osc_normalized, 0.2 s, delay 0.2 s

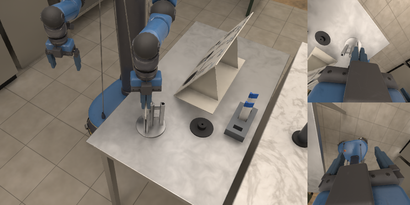R 427 -175 161, 0 0 -100, 0 -100 0, 94. L 637 179 224, 12 2 -99, 16 -99 0, 7. Base. Camera 1229 249 934, -64 -5 -76, -11 99 3

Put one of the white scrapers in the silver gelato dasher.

[0.000, 0.000, 0.000, 0.000, 0.000, 0.000, -1.00, 0.001, 0.000, -0.104, 0.000, 0.000, 0.000, 1.00, 0.000, 0.000, 0.000]
